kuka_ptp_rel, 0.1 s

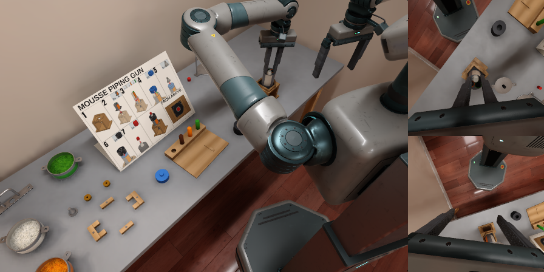R joints 107 31 -71 134 -59 99 -72, 361 -111 298, 0 0 -100, 0 100 0, 128. L joints 105 18 -97 101 103 -86 68, 560 15 185, 1 2 -100, 24 97 2, 27. Torso joints 691. Base. Camera -221 516 888, 59 -15 -79, -29 -96 -3

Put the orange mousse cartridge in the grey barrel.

L: PTP_REL {A1 0.49, A2 2.52, A3 0.42, A4 2.38, A5 0.22, A6 -0.49, A7 -1.04}
L: GRIP(30.1)
